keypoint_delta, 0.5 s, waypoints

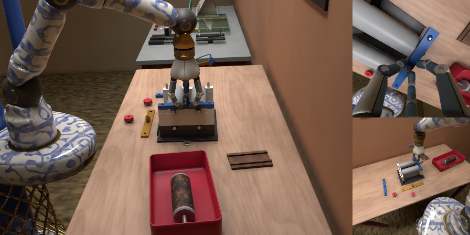R 0 500 1111, -2 100 7, -5 6 -100, 22, tips 0 -18 150, 17 11 147, -16 11 146. Base. Camera 627, -3 44 90, 100 6 0

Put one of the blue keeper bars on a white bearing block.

R499503500501499504500500495t500499500i501501500m499501500
